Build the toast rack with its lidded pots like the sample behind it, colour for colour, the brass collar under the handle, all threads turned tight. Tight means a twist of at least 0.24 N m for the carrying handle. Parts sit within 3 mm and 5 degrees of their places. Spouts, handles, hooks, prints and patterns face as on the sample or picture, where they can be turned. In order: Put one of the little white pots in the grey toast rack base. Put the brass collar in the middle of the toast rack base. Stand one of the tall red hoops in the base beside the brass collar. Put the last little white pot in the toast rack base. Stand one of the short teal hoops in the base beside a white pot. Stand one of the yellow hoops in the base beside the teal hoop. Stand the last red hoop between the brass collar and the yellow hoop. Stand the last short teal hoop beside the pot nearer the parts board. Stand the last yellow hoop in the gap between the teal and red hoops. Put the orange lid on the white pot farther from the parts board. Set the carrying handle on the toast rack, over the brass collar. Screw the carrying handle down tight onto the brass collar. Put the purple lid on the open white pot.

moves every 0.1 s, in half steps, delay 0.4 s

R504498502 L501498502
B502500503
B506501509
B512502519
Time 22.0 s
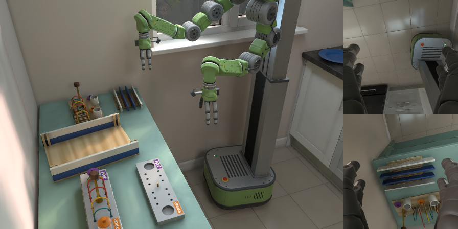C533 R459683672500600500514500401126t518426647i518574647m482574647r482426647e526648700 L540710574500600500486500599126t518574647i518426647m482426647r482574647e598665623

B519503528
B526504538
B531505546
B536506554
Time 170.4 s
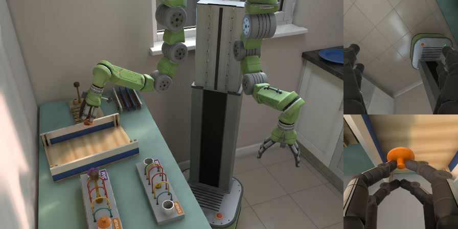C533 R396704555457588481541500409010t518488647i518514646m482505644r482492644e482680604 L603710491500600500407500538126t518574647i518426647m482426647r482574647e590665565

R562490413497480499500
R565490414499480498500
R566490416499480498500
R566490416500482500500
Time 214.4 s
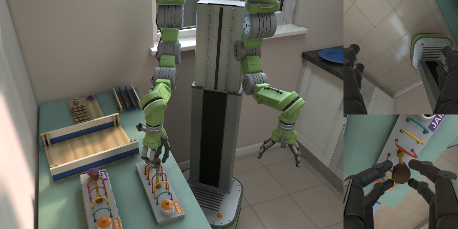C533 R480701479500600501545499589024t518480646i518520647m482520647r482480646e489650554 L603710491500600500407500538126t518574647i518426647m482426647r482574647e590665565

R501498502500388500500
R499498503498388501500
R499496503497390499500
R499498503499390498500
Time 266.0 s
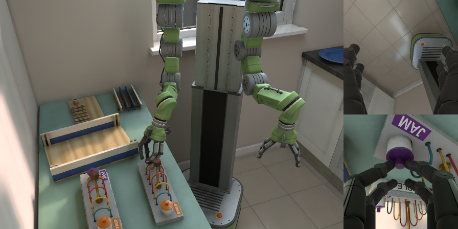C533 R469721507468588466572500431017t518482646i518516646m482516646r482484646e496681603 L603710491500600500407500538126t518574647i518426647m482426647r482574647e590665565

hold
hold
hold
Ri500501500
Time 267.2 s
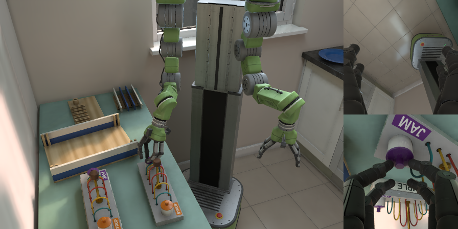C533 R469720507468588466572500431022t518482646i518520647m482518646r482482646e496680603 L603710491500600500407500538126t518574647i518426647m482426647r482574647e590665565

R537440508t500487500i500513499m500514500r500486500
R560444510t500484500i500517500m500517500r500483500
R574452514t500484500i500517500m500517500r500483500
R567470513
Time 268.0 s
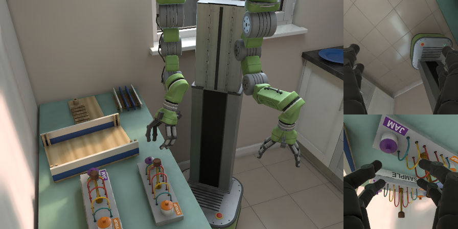C533 R484701509467588466572500431065t518459646i518540647m482540646r482460646e498677600 L603710491500600500407500538126t518574647i518426647m482426647r482574647e590665565

R502510503
hold
hold
hold
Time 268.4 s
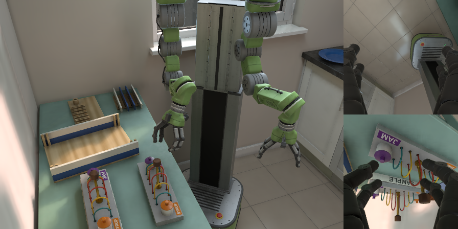C533 R488706509467588466572500431069t518457646i518542646m482542646r482458646e498678602 L603710491500600500407500538126t518574647i518426647m482426647r482574647e590665565

hold
hold
hold
hold
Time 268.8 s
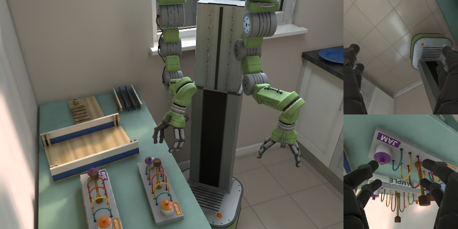C533 R489706510467588466572500431069t518457646i518542646m482542646r482458646e498678602 L603710491500600500407500538126t518574647i518426647m482426647r482574647e590665565

hold
hold
hold
hold
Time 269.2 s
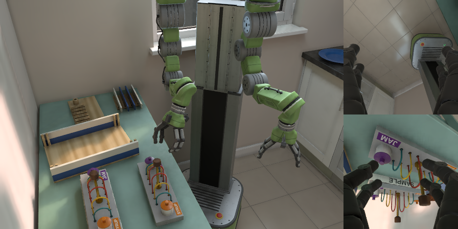C533 R489706509467588466572500431069t518457646i518542646m482542646r482458646e498678602 L603710491500600500407500538126t518574647i518426647m482426647r482574647e590665565

hold
hold
hold
hold
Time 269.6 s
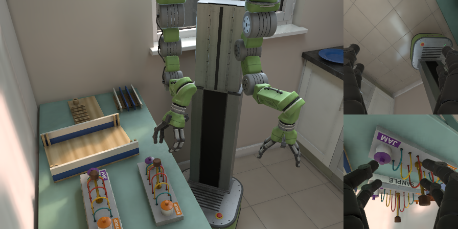C533 R489706510467588466572500431069t518457646i518542646m482542646r482458646e498678602 L603710491500600500407500538126t518574647i518426647m482426647r482574647e590665565

hold
hold
hold
hold
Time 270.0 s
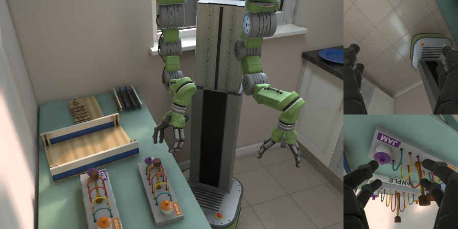C533 R489706509467588466572500431069t518457646i518542646m482542646r482458646e498678602 L603710491500600500407500538126t518574647i518426647m482426647r482574647e590665565

done
